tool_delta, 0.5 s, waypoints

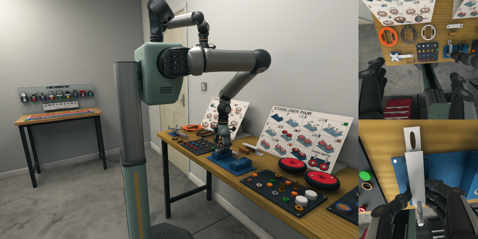R 226 443 1040, -8 99 -10, 50 -5 -87, 22, tips 0 -21 144, 23 19 146, 0 20 146, -23 19 146. L 165 -34 1354, 0 100 0, 36 0 -93, 126, tips 0 76 145, 23 -74 147, 0 -74 147, -23 -74 147. Base. Camera 495, -1 24 97, 100 3 0

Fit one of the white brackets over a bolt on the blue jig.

R500500502500500500502t500499500i500501500m500501500r500501500 L500500500 B500500500
